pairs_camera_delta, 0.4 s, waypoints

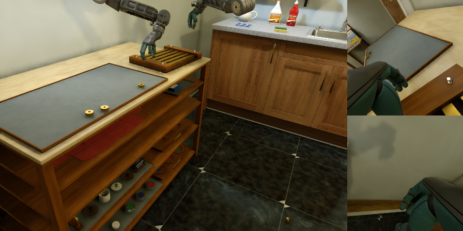R 133 -636 1758, -5 86 50, -41 -47 78, 26, tips 15 27 124, 24 67 125, 6 67 125, -10 40 66. L -138 -331 1377, -5 86 50, 59 -38 71, 64, tips 15 -7 124, 24 -86 125, 7 -86 125, -10 -40 66. Base. Camera 1295, 5 -87 -50

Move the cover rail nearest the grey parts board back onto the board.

R: position x=+0 y=+0 z=+0 grip=+1 index index_x=+0 index_y=+0 index_z=+0 middle middle_x=+0 middle_y=-1 middle_z=+0 ring ring_x=+0 ring_y=+0 ring_z=-1 | L: position x=-1 y=+17 z=+10 rotation rx=+0.0 ry=+0.0 rz=+0.0 grip=-1 thumb thumb_x=+0 thumb_y=+0 thumb_z=+0 ring ring_x=+0 ring_y=+0 ring_z=+0
